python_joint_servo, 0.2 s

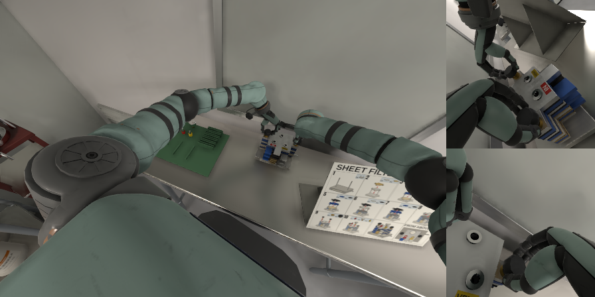R joints 84 17 -96 60 75 -70 108, 593 -12 158, 0 -1 -100, 98 -19 0, 29, tips 13 19 105, 19 61 106, 3 60 106. L joints 64 35 -64 56 122 -65 -36, 572 120 159, 0 0 -100, -28 96 0, 28, tips 16 -18 105, 19 -59 106, 3 -59 105. Torso joints 440. Base. Head 33 54. Camera 58 41 673, 50 32 -81, 54 -84 0
right.servo_j([1.463, 0.294, -1.674, 1.049, 1.305, -1.226, 1.881])
right.gripper.move(0.029)
right.move_thumb(0.013, 0.019, 0.105)
right.move_index(0.019, 0.061, 0.106)
right.move_middle(0.003, 0.060, 0.106)
left.servo_j([1.118, 0.616, -1.112, 0.985, 2.124, -1.134, -0.635])
left.gripper.move(0.028)
left.move_thumb(0.016, -0.018, 0.105)
left.move_index(0.019, -0.059, 0.106)
left.move_middle(0.003, -0.059, 0.105)
torso.move(0.440)
base.move(0.000, 0.000, 0.000)
head.move(0.568, 0.934)

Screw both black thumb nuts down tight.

right.servo_j([1.451, 0.385, -1.674, 1.130, 1.249, -0.992, 1.544])
right.gripper.move(0.033)
right.move_thumb(0.013, 0.017, 0.105)
right.move_index(0.019, 0.063, 0.106)
right.move_middle(0.003, 0.063, 0.106)
left.servo_j([1.141, 0.713, -1.246, 1.198, 1.844, -0.868, -0.169])
left.gripper.move(0.032)
left.move_thumb(0.016, -0.016, 0.105)
left.move_index(0.019, -0.061, 0.106)
left.move_middle(0.003, -0.062, 0.105)
head.move(0.567, 0.934)
